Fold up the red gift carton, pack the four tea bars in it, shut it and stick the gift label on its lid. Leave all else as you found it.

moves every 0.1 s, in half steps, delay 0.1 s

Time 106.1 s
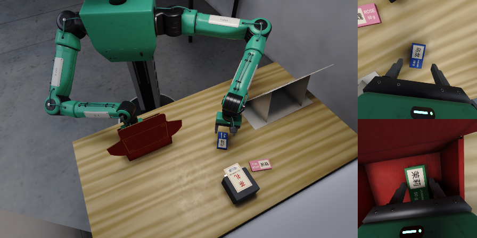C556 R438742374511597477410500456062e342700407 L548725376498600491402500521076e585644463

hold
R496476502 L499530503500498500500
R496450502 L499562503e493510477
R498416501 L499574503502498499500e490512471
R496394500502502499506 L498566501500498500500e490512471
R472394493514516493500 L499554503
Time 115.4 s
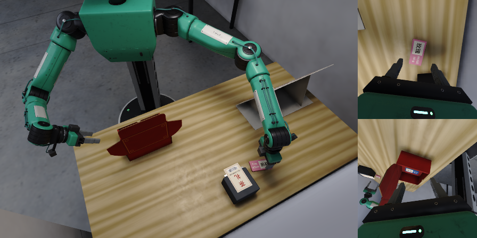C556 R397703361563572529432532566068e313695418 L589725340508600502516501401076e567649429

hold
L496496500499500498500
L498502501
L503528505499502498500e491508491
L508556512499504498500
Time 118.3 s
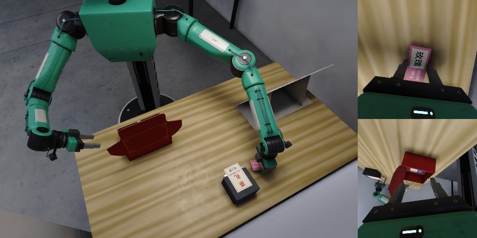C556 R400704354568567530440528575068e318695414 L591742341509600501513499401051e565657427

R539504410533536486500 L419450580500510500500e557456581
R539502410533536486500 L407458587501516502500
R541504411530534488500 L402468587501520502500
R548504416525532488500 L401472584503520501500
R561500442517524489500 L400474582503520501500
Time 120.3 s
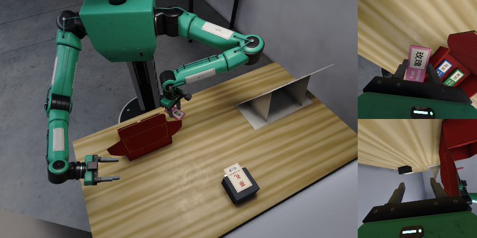C556 R428706324589542518480500598068e348693402 L484715403508600494435501424051e567643428

L386506449500544500500e399502407
L402520430501544502500
L431550427501534502500
L460578437498522501500
L486598462498510501500e471552485
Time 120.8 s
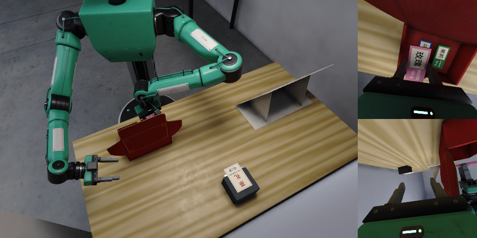C556 R428706324589542518480500598068e348693402 L457720389505600493412501453051e544645406

L498600487498504501500e484550494
L504580500
L504554503
L503536501
L503528501
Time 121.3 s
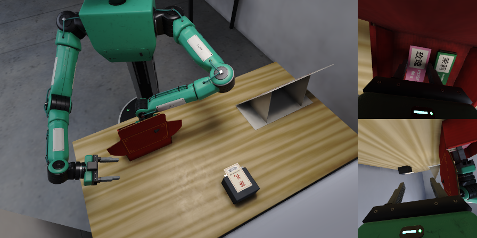C556 R428706324589542518480500598068e347693402 L455741384505600492409501457051e539656404

L501518502
hold
hold
hold
hold
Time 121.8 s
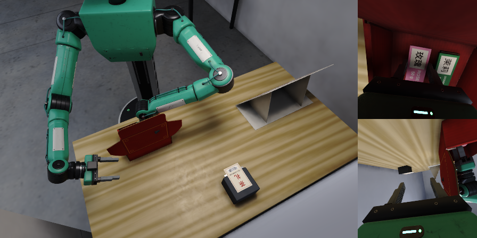C556 R428706324589542518480500598068e348693402 L455743384505600491410501457052e539658404

R500498500
R500500500
hold
L504516503
hold
R495498507500498500500
R469498542500492500500e462514518
R445500578500486500500e432530538
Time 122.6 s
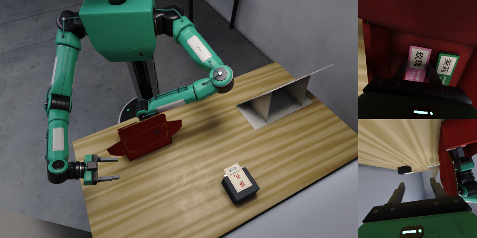C556 R427706325589542519479500598068e348693402 L455743383504600491409500458051e539658404

R456500593500476500500e445528533
R488498586500470500500e479516517
R524496573502472499500
R541494562502478499500
R550492547
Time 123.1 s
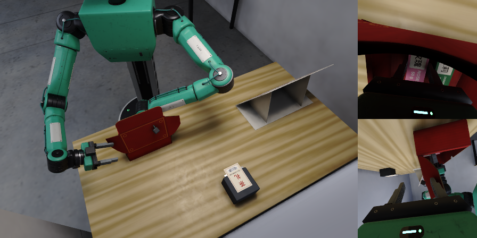C556 R422706345583542536460500592068e337699408 L455743383505600491409500458051e539658404

R551488531
R553488521
R556488519
R553490518
R545488518500500500460
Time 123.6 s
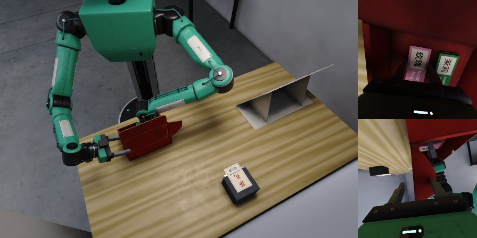C556 R435704352582542539457500590068e342701408 L455743383504600491409500458051e539658404

R531492514500500500460
R520496508500500500460
R509500505500502500466
L504516503502500499511
R501500502
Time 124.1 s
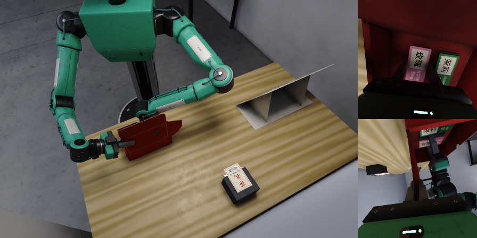C556 R441702355582542539457500590009e346702408 L455743383504600491409500458051e539658404

hold
hold
L499492503
L499474503
L499450503
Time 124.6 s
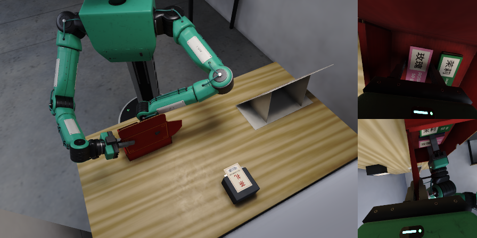C556 R441702355582542539457500590009e345702408 L455745384505600492409501458062e538659404

L498416501e511454499
L502394504499496503506e517438503
L519392515502484513500
L543410533506470526500
L564436545506456539500
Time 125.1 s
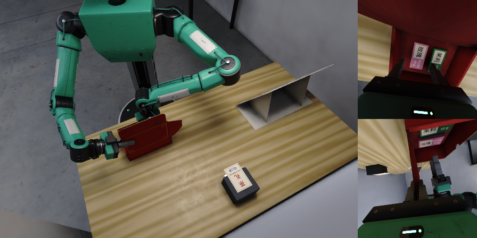C556 R441702355582542539457500590009e346702408 L457722386499600492413496451068e544648406

L576456552508446549500
L580470555508440554500
L579472553508438554500
L578470551508440554500
L577468549508440554500
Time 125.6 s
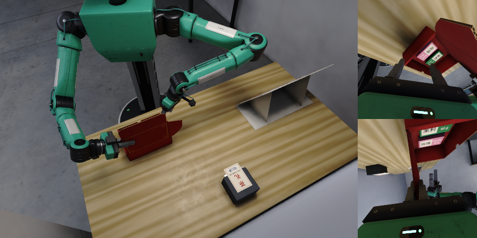C556 R441702355582542539457500590009e345702408 L477711399460591487456469416068e577649444

L576466546507440552500
L571468532508444549500
L558482487510452544500
L545498438512460539500
L539506410513464536500
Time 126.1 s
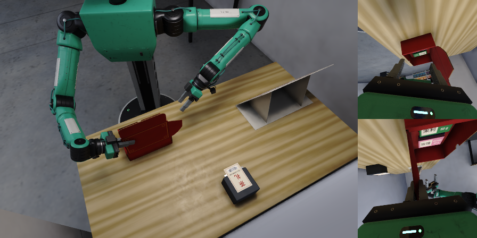C556 R441702355582542539457500590009e345702408 L495705403436569467516470406068e588644490

L539506406512466534500
L539504410512464534500
R497500504497500499500 L537504411510464535500
L534502410509466531500
R498500501 L525502410507470528500e494512443
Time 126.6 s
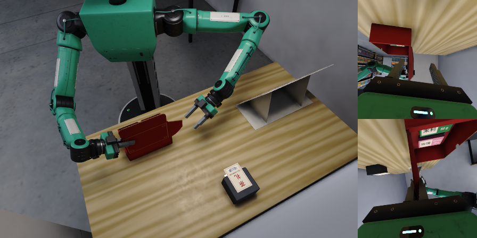C556 R441702355582542539457500590009e345702408 L506707379429551451551491415068e588646483

L499500416503478521500e489516436
L475496425499486512500e486518431
L453498449498494505500e485518436
L447496468e487508446
L463498489e490504465
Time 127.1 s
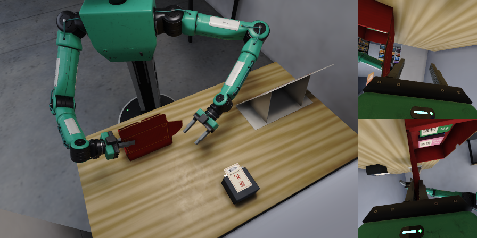C556 R441702355582542539457500590009e346702408 L502707360430543443563500423068e585650468

L484496499e497498486
hold
hold
hold
hold
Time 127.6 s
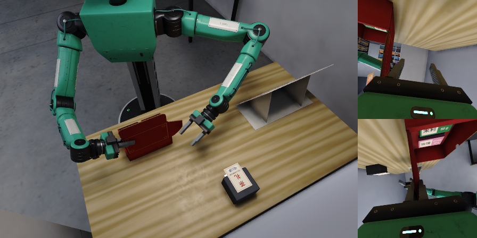C556 R441702355582542539457500590009e345703408 L500707359430543442564499423068e585650464

hold
L496498502
L494498501
hold
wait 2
L494496552500508500500
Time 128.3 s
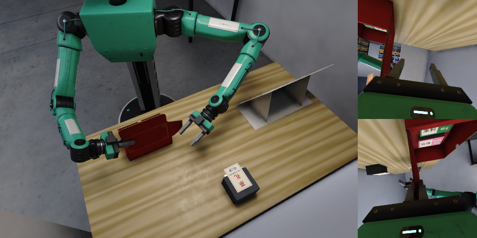C556 R441702355582542539457500590009e345703408 L499707359430543442563499423068e584650463

L485496596500518500500
L467494596500526500500
L445496565500532500500
L429496532500528500500
L425494510501522502500
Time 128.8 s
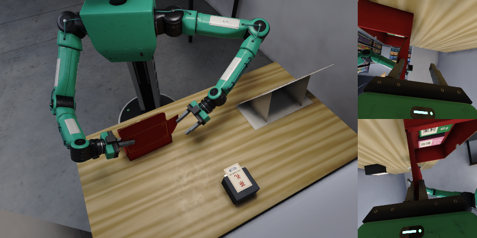C556 R441702356581542540455500589009e346702408 L493706375422543454550499413068e586650471

R500500500 L433490495
L446488484
L451486477
L449488473
L450488475
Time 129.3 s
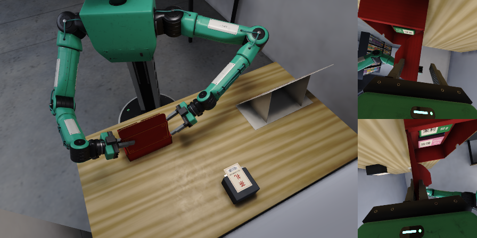C556 R441702355582542539457500590009e345703408 L478704373417542463541500409068e583651459

L457490481499500498460
L470492488499500498460
L481494494498498501460
L490498498498498501466
L496498502500500500500
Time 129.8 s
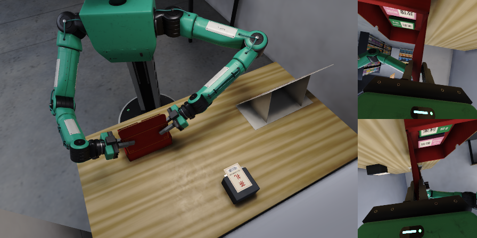C556 R441702355582542539457500590009e345703408 L469703368418542462541499409016e579650449

hold
R500500504 L496500502497498499500
R495500513489500496500 L494500510488498495500
R493502521478500491500 L489500519478498491500
R490504529471500485500 L485504525469498486500
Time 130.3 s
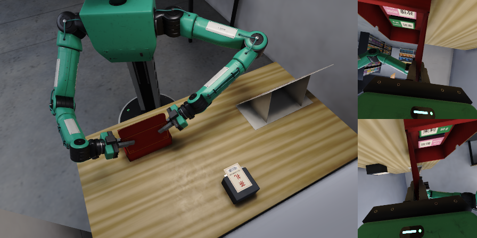C556 R441702355582542538457503590009e344703409 L468703369418542462541497409009e579650449

R487506533465500484500 L483506528466498485500
R487508537463500483500 L480508532461500483500e476418456
R485514543454500478500 L478514537452500479500e472436451
R483520548445500473500 L479520544444500476500e475478459
R486526549442500473500 L479526544441500475500e486528471
